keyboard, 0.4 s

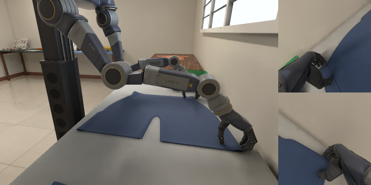R 328 368 480, 0 100 0, 97 0 -23, 52, tips 15 14 124, 21 80 126, 4 80 125, -12 81 122, -27 83 109. L 308 365 912, 0 100 -1, -97 0 23, 51, tips 15 -14 124, 21 -80 125, 4 -80 125, -12 -81 122, -27 -83 109. Base. Camera 386, 0 35 94, 100 1 0

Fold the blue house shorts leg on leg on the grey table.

R> f5 x1 L> f5
